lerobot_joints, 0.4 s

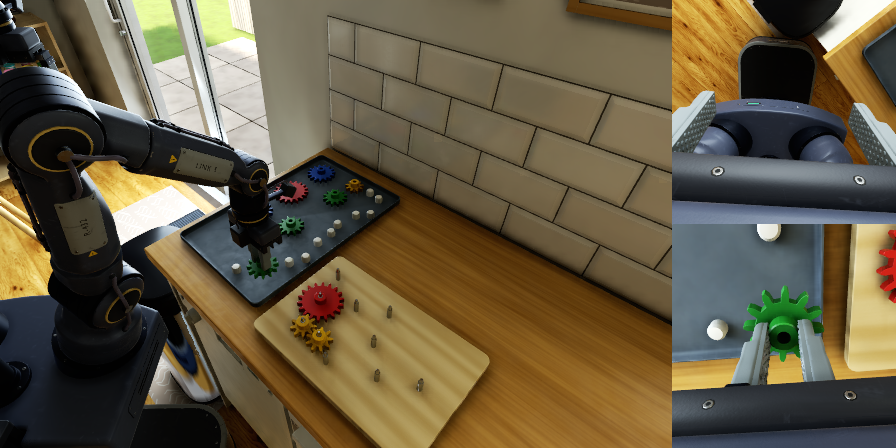R joints 29 -8 -20 123 -20 50 7, 208 -444 992, -1 0 -100, -71 -71 0, 22. L joints -49 28 -3 59 -13 108 44, 378 -16 1286, 0 0 -100, 0 -100 0, 110. Torso joints 543. Base. Camera -381 -611 1627, 74 1 -67, -1 -100 -2
{"right_j1.pos": 29.3, "right_j2.pos": -7.7, "right_j3.pos": -20.1, "right_j4.pos": 123.3, "right_j5.pos": -20.4, "right_j6.pos": 50.4, "right_j7.pos": 6.6, "right_grip.pos": 20, "left_j1.pos": -49.1, "left_j2.pos": 27.8, "left_j3.pos": -2.7, "left_j4.pos": 58.9, "left_j5.pos": -13.0, "left_j6.pos": 107.7, "left_j7.pos": 44.1, "left_grip.pos": 100, "t1.pos": 542.6, "forward.pos": 0.0, "left.pos": 0.0, "turn_left.pos": 0.0}

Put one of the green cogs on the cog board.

{"right_j1.pos": 35.1, "right_j2.pos": -7.9, "right_j3.pos": -21.8, "right_j4.pos": 115.8, "right_j5.pos": -16.8, "right_j6.pos": 55.9, "right_j7.pos": -3.6, "right_grip.pos": 0, "left_j1.pos": -49.1, "left_j2.pos": 27.8, "left_j3.pos": -2.7, "left_j4.pos": 59.0, "left_j5.pos": -13.0, "left_j6.pos": 107.7, "left_j7.pos": 44.1, "left_grip.pos": 100, "t1.pos": 542.9, "forward.pos": 0.1, "left.pos": 0.0, "turn_left.pos": 0.0}
